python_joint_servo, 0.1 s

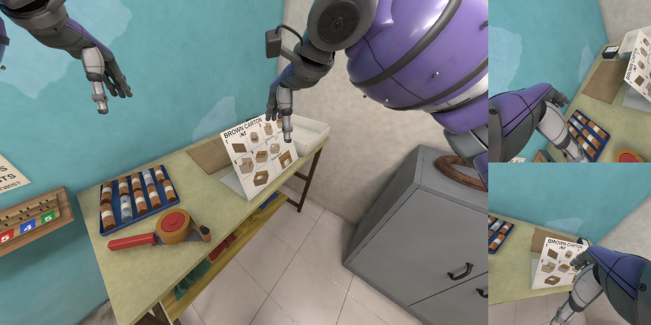R joints 112 48 -62 115 -108 101 -120, 475 -162 379, 0 0 -100, 100 0 0, 96, tips 15 -12 123, 21 106 124, 4 106 125, -13 107 122. L joints 109 37 -48 90 61 -107 39, 549 193 438, 0 0 -100, -100 0 0, 96, tips 15 12 123, 21 -106 124, 4 -106 125, -13 -107 122. Torso joints 495. Base. Camera 135 -16 542, 78 -15 -60, -19 -98 0
right.servo_j([1.950, 0.846, -1.088, 2.008, -1.887, 1.754, -2.098])
right.gripper.move(0.096)
right.move_thumb(0.015, -0.012, 0.123)
right.move_index(0.021, 0.106, 0.124)
right.move_middle(0.004, 0.106, 0.125)
right.move_ring(-0.013, 0.107, 0.122)
left.servo_j([1.903, 0.642, -0.835, 1.573, 1.071, -1.870, 0.676])
left.gripper.move(0.096)
left.move_thumb(0.015, 0.012, 0.123)
left.move_index(0.021, -0.106, 0.124)
left.move_middle(0.004, -0.106, 0.125)
left.move_ring(-0.013, -0.107, 0.122)
torso.move(0.495)
base.move(0.000, 0.000, 0.000)

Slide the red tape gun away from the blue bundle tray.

right.servo_j([1.953, 0.845, -1.087, 2.009, -1.886, 1.757, -2.097])
left.servo_j([1.878, 0.691, -0.823, 1.631, 1.122, -1.848, 0.646])
left.move_thumb(0.015, 0.007, 0.124)
left.move_index(0.021, -0.101, 0.125)
left.move_middle(0.004, -0.101, 0.125)
left.move_ring(-0.013, -0.101, 0.122)
